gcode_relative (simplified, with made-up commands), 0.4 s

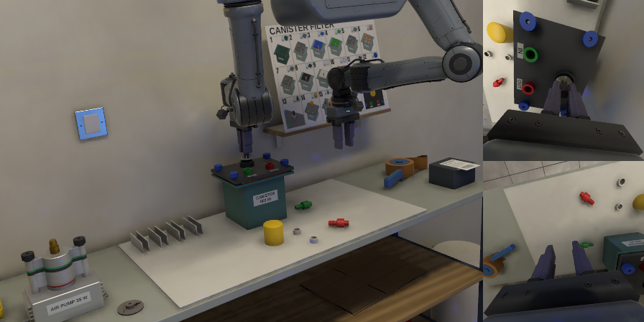R 210 -190 238, 0 0 -100, -1 100 0, 34. L 407 56 239, 1 1 -100, 100 1 1, 16. Base. Camera -977 865 651, 84 -48 -27, -52 -85 -9

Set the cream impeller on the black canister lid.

T2 G91 G1 X1.6 Y-0.1 Z-0.8 A0.1 B0.2 C0.1 S9.5
